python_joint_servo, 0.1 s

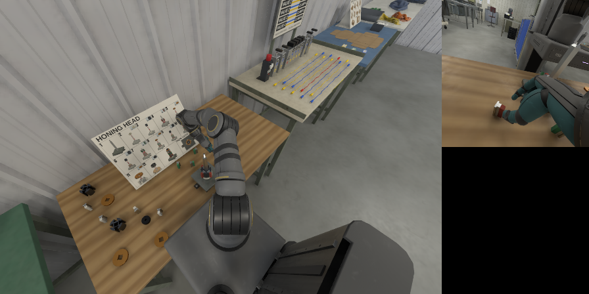R joints 47 73 43 67 -55 103 -144, 391 -240 63, -19 -42 -89, -91 42 0, 16, tips 13 19 104, 13 59 106, 5 37 62. Torso joints 578. Base. Camera -8 105 762, 42 -43 -80, -72 -70 0
arm.servo_j([0.817, 1.281, 0.750, 1.163, -0.961, 1.791, -2.520])
arm.gripper.move(0.016)
arm.move_thumb(0.013, 0.019, 0.104)
arm.move_index(0.013, 0.059, 0.106)
arm.move_middle(0.005, 0.037, 0.062)
torso.move(0.578)
base.move(0.000, 0.000, 0.000)

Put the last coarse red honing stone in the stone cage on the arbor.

arm.servo_j([0.814, 1.291, 0.743, 1.155, -0.972, 1.786, -2.528])
arm.gripper.move(0.015)
arm.move_thumb(0.013, 0.021, 0.104)
arm.move_index(0.012, 0.056, 0.105)
